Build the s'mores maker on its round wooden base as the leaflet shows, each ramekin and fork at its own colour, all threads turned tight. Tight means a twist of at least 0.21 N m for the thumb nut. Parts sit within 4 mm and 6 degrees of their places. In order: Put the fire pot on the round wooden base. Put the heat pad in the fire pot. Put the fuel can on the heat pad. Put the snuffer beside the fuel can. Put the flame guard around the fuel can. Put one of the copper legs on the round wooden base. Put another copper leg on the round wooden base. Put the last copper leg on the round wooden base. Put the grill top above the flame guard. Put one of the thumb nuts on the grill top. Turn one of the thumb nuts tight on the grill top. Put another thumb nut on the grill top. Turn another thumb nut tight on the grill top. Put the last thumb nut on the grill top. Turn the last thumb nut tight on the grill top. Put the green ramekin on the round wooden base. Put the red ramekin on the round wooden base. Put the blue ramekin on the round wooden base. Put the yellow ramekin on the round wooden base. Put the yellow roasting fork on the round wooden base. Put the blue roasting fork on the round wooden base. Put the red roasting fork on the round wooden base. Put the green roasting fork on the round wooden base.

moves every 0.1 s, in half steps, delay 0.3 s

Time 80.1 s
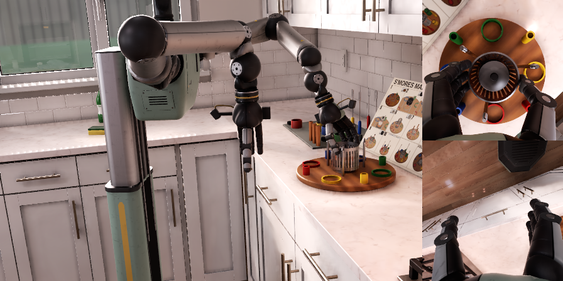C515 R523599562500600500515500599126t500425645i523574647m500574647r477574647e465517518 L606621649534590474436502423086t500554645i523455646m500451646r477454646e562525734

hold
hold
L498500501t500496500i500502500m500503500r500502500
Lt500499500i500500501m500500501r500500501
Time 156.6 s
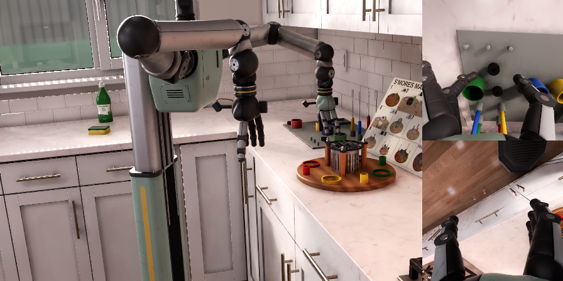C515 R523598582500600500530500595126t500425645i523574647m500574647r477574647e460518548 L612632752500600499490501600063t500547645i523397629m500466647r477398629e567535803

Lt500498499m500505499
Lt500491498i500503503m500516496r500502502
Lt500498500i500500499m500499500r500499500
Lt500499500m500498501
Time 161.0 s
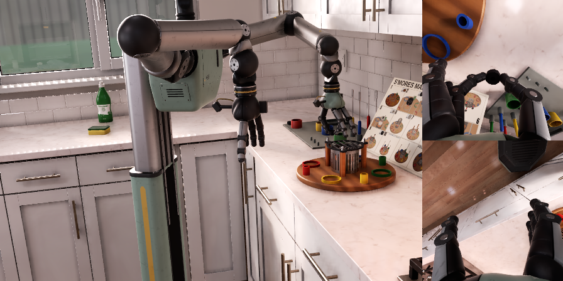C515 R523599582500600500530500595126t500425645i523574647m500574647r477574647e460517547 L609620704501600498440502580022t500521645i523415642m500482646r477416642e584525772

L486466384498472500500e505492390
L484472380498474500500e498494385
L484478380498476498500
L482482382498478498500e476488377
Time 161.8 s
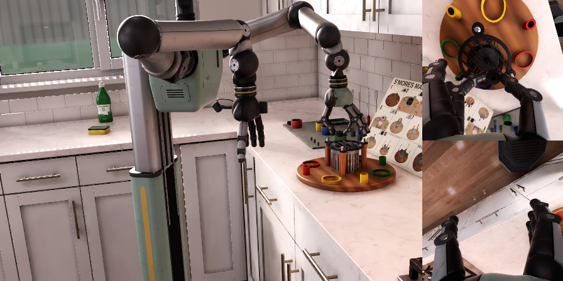C515 R523599582500600500530500595126t500425645i523574647m500574647r477574647e460517548 L603608649504600497413504549022t500521645i523415642m500482646r477416642e584516724

L494504475498496498500
hold
hold
hold
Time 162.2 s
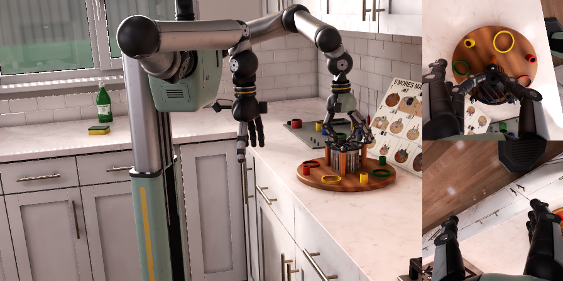C515 R523599581500600500530500595126t500425645i523574647m500574647r477574647e460517548 L600609632504600498409504542022t500521645i523415642m500482646r477416642e577518703

hold
L500504502
L500508502
L500512504
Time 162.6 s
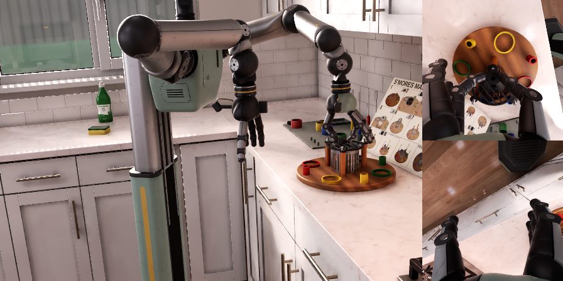C515 R523598582500600500530500595126t500425645i523574647m500574647r477574647e460517548 L601609632504600497409505542022t500521645i523415642m500482646r477416642e577518703

L500512504
hold
hold
hold
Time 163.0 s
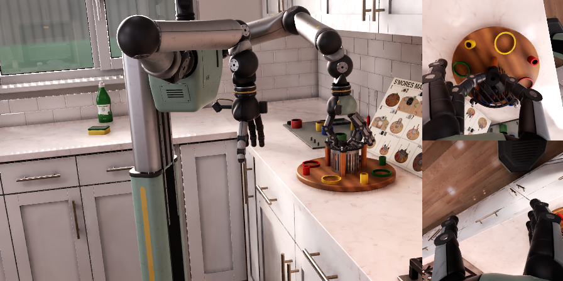C515 R523599582500600500530500595126t500425645i523574647m500574647r477574647e460517548 L601611632504600497409505542022t500521645i523415642m500482646r477416642e577519703

L498502502500502500500
L498504504500504500500
L498506504500508500500
L498506504500516500500
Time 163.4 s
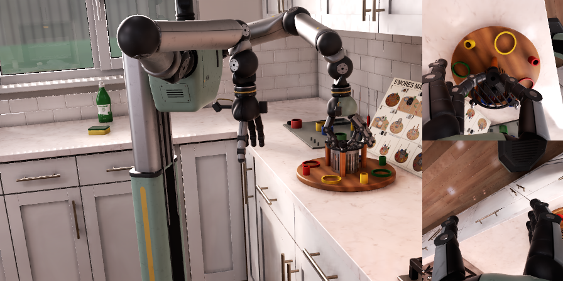C515 R523599582500600500530500595126t500425645i523574647m500574647r477574647e460517548 L601612632504600497409505542022t500521645i523415642m500482646r477416642e577520703

L498504502502554498500
L498500502502596496500e487476489
L496500502504614496500
L496500502504614498500
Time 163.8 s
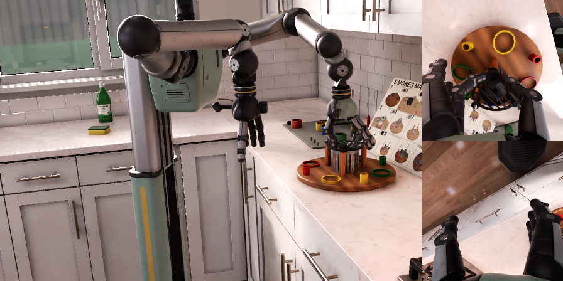C515 R523599582500600500530500595126t500425645i523574647m500574647r477574647e460517548 L601614632504600497415504552022t500521645i523415642m500482646r477416642e577521702

L498500502504616498500e481472486
L496500504502618496500
L496498504502612496500i500501501m500507498
L496498504504612498500i500502501r500501501
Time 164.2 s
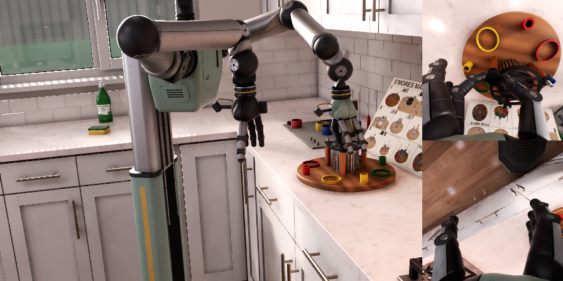C515 R523599582500600500530500595126t500425645i523574647m500574647r477574647e460517548 L601614632504600498484503599022t500522645i523415642m500482646r477416642e574515701

L496500504504610498500r500502501e485488486
L498500504504612498500e491494493
L497498506504610496500e496500496
L497498506502612496500e502504498
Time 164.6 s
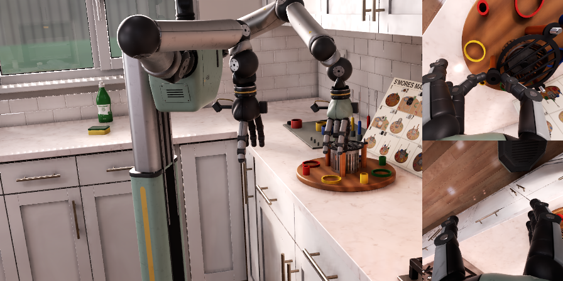C515 R523599582500600500530500595126t500425645i523574647m500574647r477574647e460517548 L600614632504600498565499576022t500522645i523417643m500483646r477416642e570508699

L498498504502610498500e502504498
L498500504504612498500i500499500m500505498r500499499e498504496
L500500504504610496500e497502494
L500498504504612496500e496500496
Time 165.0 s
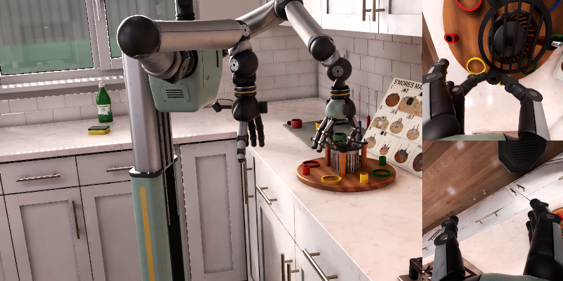C515 R523599582500600500530500595126t500425645i523574647m500574647r477574647e460517548 L600614632504600497600496501022t500522645i523417643m500483646r477418643e569507699

L500498504502610496500t500494498m500507498e498502496
L500498504502610498500t500493498i500501500m500508498r500501501e500504498
L500498504504610498500r500503502e500506496
L500498504504610496500i500502501r500504502e499506494
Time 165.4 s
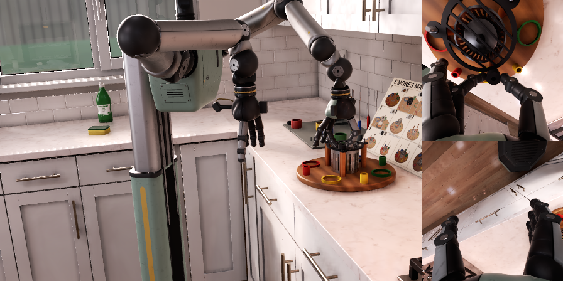C515 R523599582500600500530500595126t500425645i523574647m500574647r477574647e460517548 L600614632504600498567496426022t500522645i523416643m500483646r477417642e569506698

L500498502502610496500i500504502e498504496
L500498502502610498500t500494498m500507498e500506496
L500498502504610498500t500495499i500502501m500506498e501508494
L500498502504612496500i500499499r500498499e501508494
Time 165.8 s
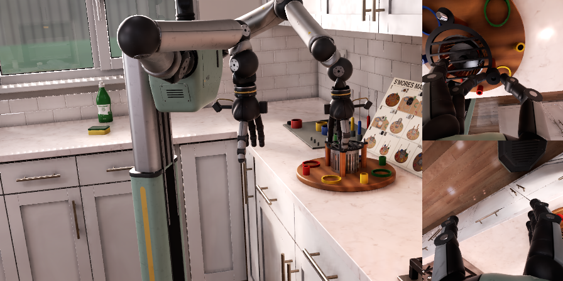C515 R523599582500600500530500595126t500425645i523574647m500574647r477574647e460517548 L601614633504600498488498401021t500522645i523418643m500483646r477420644e569506698

L498498502502612496500t500496499i500497498m500505498r500496498
L498500502502614498500i500495497r500495498
L498498502504604498500i500495497r500495498
L498498502502562498500i500495498r500496498
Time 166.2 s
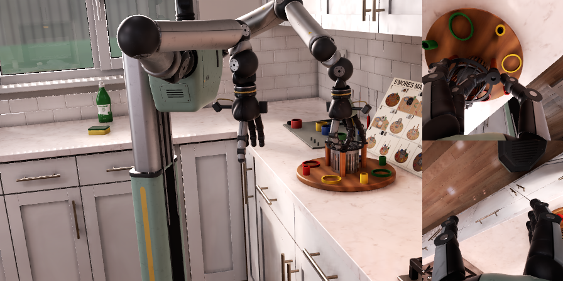C515 R523599582500600500530500595126t500425645i523574647m500574647r477574647e460517548 L601614632504600498418502443022t500522645i523420644m500482646r477420644e569507698

Li500497499m500506498
L500498504t500496499i500499500m500507498
Lt500495499i500503501m500508498r500501501
Lr500503501
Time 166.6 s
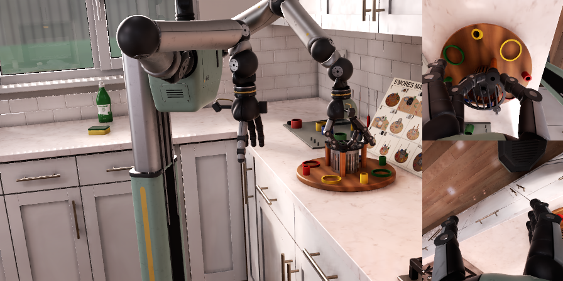C515 R523599582500600500530500595126t500425645i523574647m500574647r477574647e460517548 L601614632504600498400504499022t500521645i523414641m500481646r477415642e565503696

Li500503501
L500500504t500496499m500507498
Lt500497499i500499500m500506498r500498499
Li500496498m500504498r500496498
Lt500498499i500494497m500504499r500494497
L500498504i500494496m500503499r500494496
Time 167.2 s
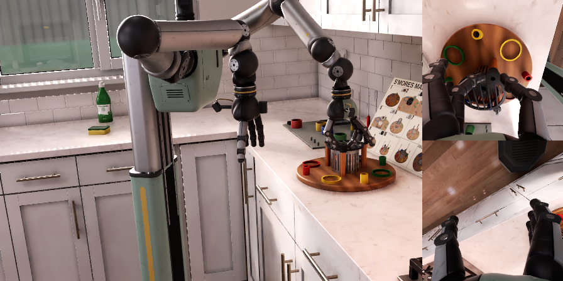C515 R523599582500600500530500595126t500425645i523574647m500574647r477574647e460517548 L601614632504600498400504499022t500521645i523417642m500482646r477417642e565503696

Lt500497499m500505499
L500500504500498500500t500498499i500499500m500502499r500499500e506510501
L500500504500492500500t500499500i500503502m500500499r500503502e510514503
L500498504498462500500t500501500m500499500e523528510
L500498504498418502500m500499500e532542517
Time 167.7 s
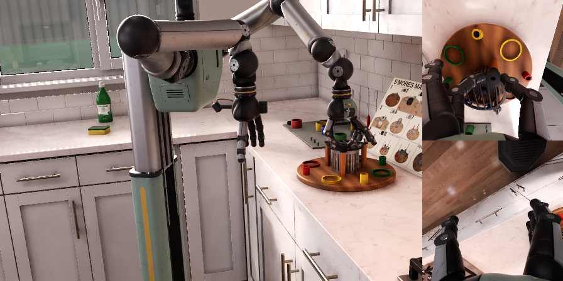C515 R523599582500600500530500595126t500425645i523574647m500574647r477574647e460517548 L601614632504600498400504499022t500522645i523410639m500482646r477411638e565503696

L500498504498392504500t500501500m500499500
L498498502498386502500t500501500m500498500
L498498502496384502500t500502500m500497500
L496498502496384502500
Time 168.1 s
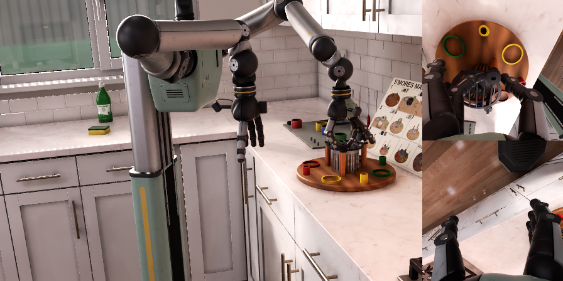C515 R523599582500600500530500595126t500425645i523574647m500574647r477574647e460517548 L601614632504600498406503467025t500524645i523413641m500481646r477413640e570508699

L498498504498384502500i500493496m500498501r500494496
L498498504498388504500i500489493m500498501r500490494
L496498502498390502500i500488491r500490493
L496498502498388502500i500491493m500499500r500491493e503524492
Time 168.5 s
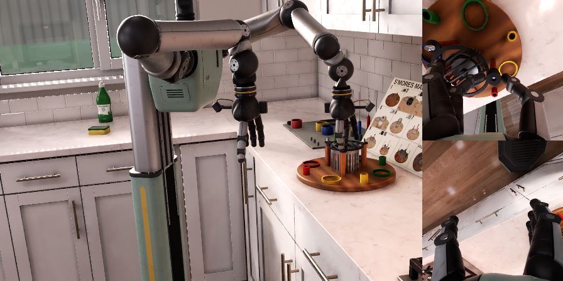C515 R523599582500600500530500595126t500425645i523574647m500574647r477574647e460517548 L601614632504600498465499406029t500526645i523414641m500478646r477413640e575515702

L496498502498384502500i500494495r500493495e501516494
L498498502498384502500e499510494
L496498502498386502500r500497498e497506492
L498498502498386502500i500499499r500499499e497504494
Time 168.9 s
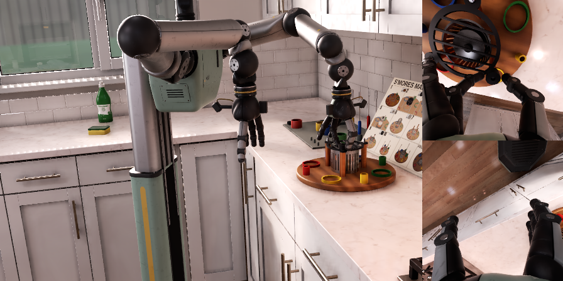C515 R523599582500600500530500595126t500425645i523574647m500574647r477574647e460517548 L601614632503600498548497412032t500526645i523401632m500477647r477403634e577521702

L498498502498382502500e495502489
L498498502498384502500e493498487
L498496502498384502500r500497497e495500489
L498498504500382502500e495502491
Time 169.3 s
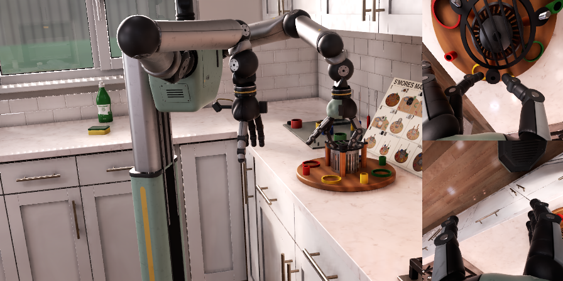C515 R523599582500600500530500595126t500425645i523574647m500574647r477574647e460517548 L601613632503600499598497482032t500526645i523398630m500476647r477397629e577522702

L500498504500384502500r500496496e495504491
L500498502498384502500e495502489
L500498502498386500500e497502494
L498498504500382500500r500496496e497504494
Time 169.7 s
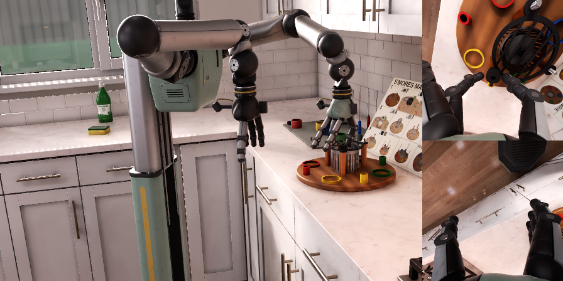C515 R523599582500600500530500595126t500425645i523574647m500574647r477574647e460517548 L601613632502600500576499565032t500526645i523398629m500476647r477400631e576522701

L498498504500386502500r500496496e497504494
L500498504498384502500e497502492
L500498504500384500500e496502496
L498498504500382500500e499510494
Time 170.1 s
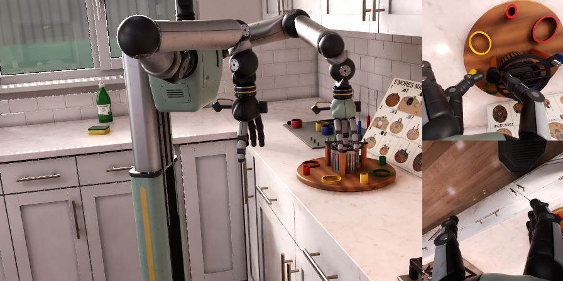C515 R523599582500600500530500595126t500425645i523574647m500574647r477574647e460517548 L601613632502600500498500600032t500526645i523398629m500476647r477400632e576522700

L498498504500412500500
L498498504500458500500
hold
hold
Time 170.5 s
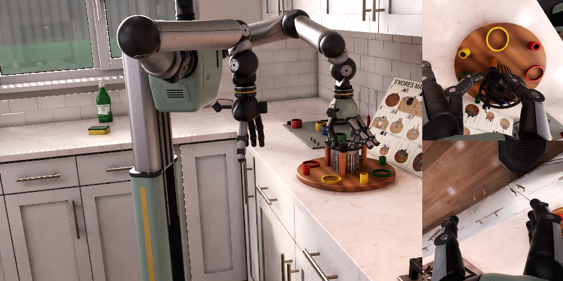C515 R523599582500600500530500595126t500425645i523574647m500574647r477574647e460517548 L601613632501600500421500562032t500526645i523398629m500476647r477400632e576523700

L498498504500500500500
hold
Lt500496500m500504500r500497498
L498498504498504500500t500496499m500505499
L498498504498510500500t500488496i500504503m500518494r500500499
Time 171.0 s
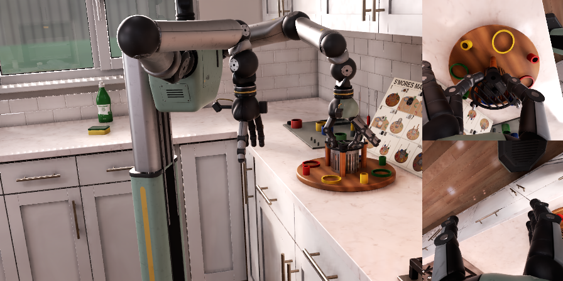C515 R523599582500600500530500595126t500425645i523574647m500574647r477574647e460517548 L601613632501600501411500546032t500526645i523398629m500476647r477400632e576524700

L498498504500516500500t500497500i500499500m500502500r500499499
L498498502500540500500t500497499i500499500m500504499
L498498502500578500500t500492498i500503503m500512496r500503503e487476489
L498498504500606500500t500487495i500506505m500520492r500506505
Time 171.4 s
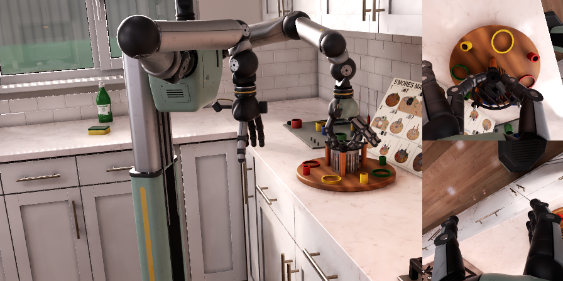C515 R523599582500600500530500595126t500425645i523574647m500574647r477574647e460517548 L601613632501600500414501550022t500522644i523400631m500482645r477399630e577524700

L498498504500612500500t500488496i500508506m500517493r500506505
L500498504500614500500i500507505m500517494r500506505
L500498504500616500500t500490497i500504503m500515495r500506505
L498498504500612500500i500501501m500514495r500507505e481470488
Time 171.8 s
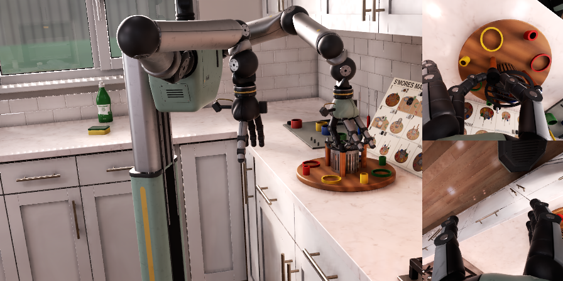C515 R523599582500600500530500595126t500425645i523574647m500574647r477574647e460517548 L601613632501600500459500591020t500521644i523404635m500483646r477402633e575519699

L498498504500612500500t500491497m500513495
L498498504500614500500m500512496e489486493
L500498504500616500500t500492498i500501500r500504502e496500496
L500498504500612500500i500501500m500511496r500505503e498504496
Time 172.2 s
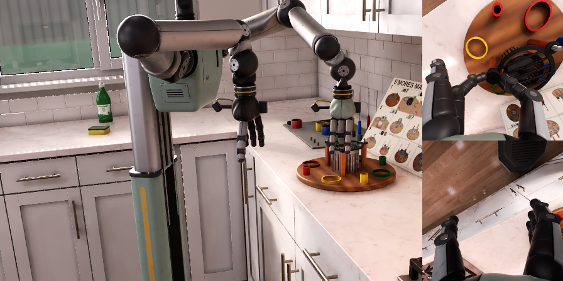C515 R523599582500600500530500595126t500425645i523574647m500574647r477574647e460517548 L600613632501600500543499590021t500521644i523411640m500483646r477409639e572513698

L498498504500614500500t500493498r500505503e499504494
L498498504500616500500i500504502m500510497r500505502e498502496
L498498504500616500500t500494498i500506503m500509497e498502496
L498498504500614500500i500506503r500503501e498502496
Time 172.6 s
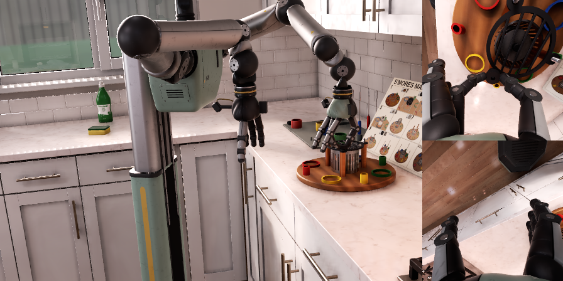C515 R523599582500600500530500595126t500425645i523574647m500574647r477574647e460517548 L601613632501600500597499526021t500521645i523412640m500482646r477414642e570511698

L498498504500612500500i500505503m500508497r500504502e499502494
L498498504500616500500t500495498i500505502e497502494
L498500504500612500500i500503501r500502501e497502494
L498498502500610500500t500494498e497502494
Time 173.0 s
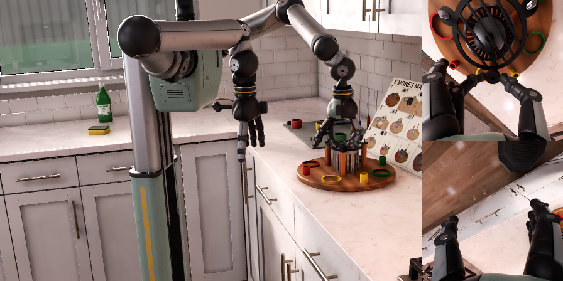C515 R523599582500600500530500595126t500425645i523574647m500574647r477574647e460517548 L601613632501600500581499442021t500521645i523418643m500482646r477419643e570510698

L498498502500612500500t500492498m500510497e499504494
L498498502500610500500t500491498m500512496e500508496
L498498504500610500500i500501501e500506496
L498498504500614500500r500501500e499504494
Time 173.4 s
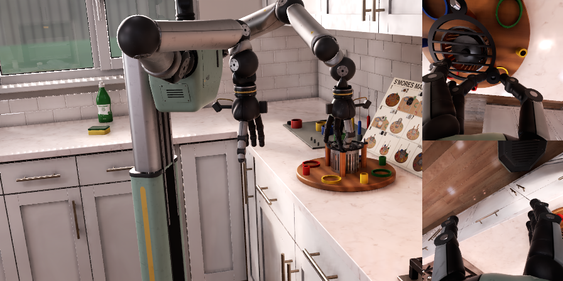C515 R523599582500600500530500595126t500425645i523574647m500574647r477574647e460517548 L601613632501600500509500400021t500522644i523421645m500482646r477422645e570510698

L498498504500612500500t500493498m500511497e497504492
L498498504500610500500t500494498m500509497
L498500504500614500500t500495498m500508497r500499500e487490487
L498500504502594500500t500496499i500499499m500507498r500498499
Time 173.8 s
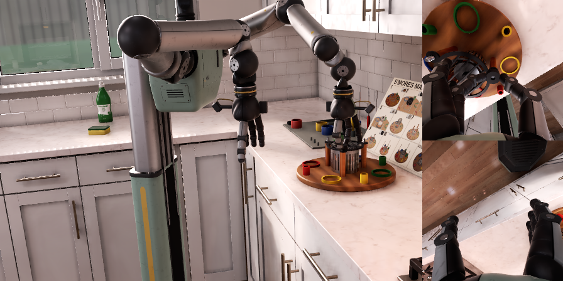C515 R523599582500600500530500595126t500425645i523574647m500574647r477574647e460517548 L601613632501600500432501427021t500521645i523422645m500482646r477422645e570510698

L500498504500552500500i500497498m500507498r500497499
L500498504500514500500i500496498m500508498r500497498
Lr500497499
hold
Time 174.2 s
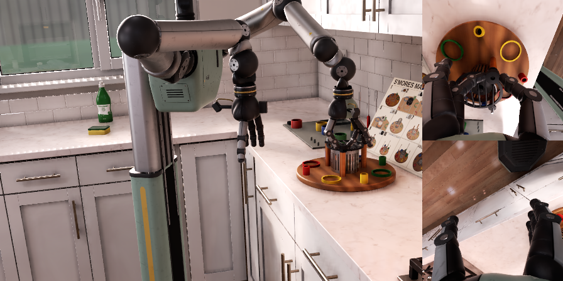C515 R523599582500600500530500595126t500425645i523574647m500574647r477574647e460517548 L601613632501600500400501492022t500521645i523422645m500482646r477421645e568507696

L497500506500498500500t500497499m500504499
L497500506500492500500t500499500i500501500m500501500r500502501
L498498504500472500500t500501500m500499500
L500500504498430500500e519530508
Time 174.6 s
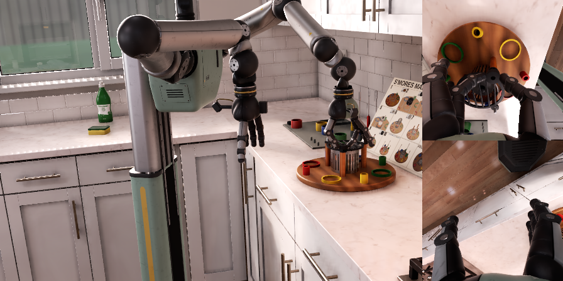C515 R523599582500600500530500595126t500425645i523574647m500574647r477574647e460517548 L601613632501600500400501494022t500521645i523418643m500482646r477418643e567507696

L500500504498396500500t500501500m500499500
L500498504500384500500t500502500m500499500
L498498504500382500500t500503500m500497500
L498498504500384500500t500503499
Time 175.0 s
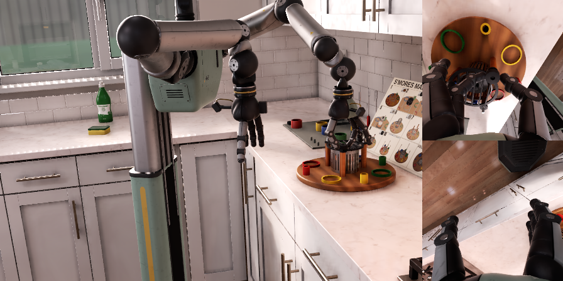C515 R523599582500600500530500595126t500425645i523574647m500574647r477574647e460517548 L601614632501600500409501458025t500523645i523419643m500480647r477419644e569509697

L496498504500384500500t500502500i500495498r500495497
L498498504500386498500i500489494r500487492
L498498502500388498500i500487492m500499500r500486492
L496498502500392500500i500487491r500487491
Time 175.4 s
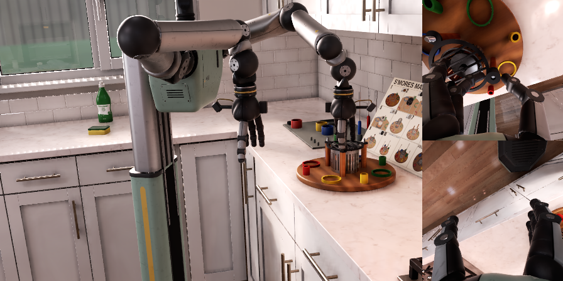C515 R523599582500600500530500595126t500425645i523574647m500574647r477574647e460517548 L601613633500600500476500403030t500526645i523419643m500477647r477419644e574516699

L496500502500388500500t500499500i500489492r500490492e502520496
L498500502500388500500r500493494e497504494
L498498502500388500500i500495496r500495496e495496493
L498496504500388500500r500497498e496498496
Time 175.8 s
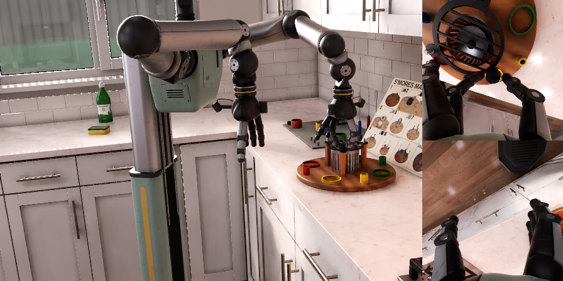C515 R523599582500600500530500595126t500425645i523574647m500574647r477574647e460517548 L601613632501600500558500418032t500526645i523405635m500476647r477404635e576523700

L498496502500390498500i500498498e497504494
L498498502500390498500e497504494
L498500502500386500500e496502496
L500498504498388500500e498502496
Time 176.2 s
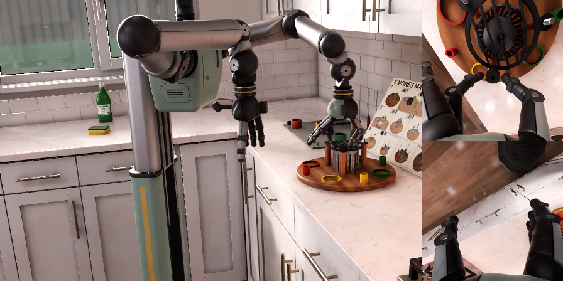C515 R523599582500600500530500595126t500425645i523574647m500574647r477574647e460517548 L601613632501600500599499490032t500526645i523399630m500476647r477397629e576523700

L500498504500388500500e496502496
L498498504500388500500e497502494
L498498502500390500500e497504494
L498498502498388500500e499506494
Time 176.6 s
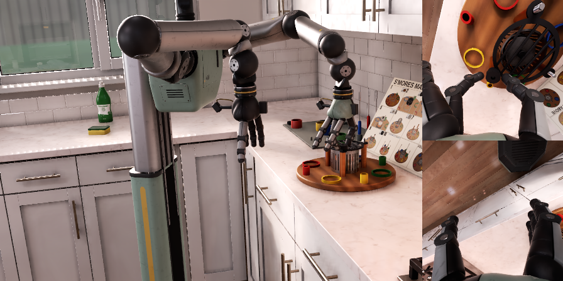C515 R523599582500600500530500595126t500425645i523574647m500574647r477574647e460517548 L601613632501600500573499569031t500526645i523398629m500476647r477398629e576523700

L500498504500388500500e496502496
L500498504500388500500e496500496
L500498504500388498500e498506496
L498498504500388498500e498504496
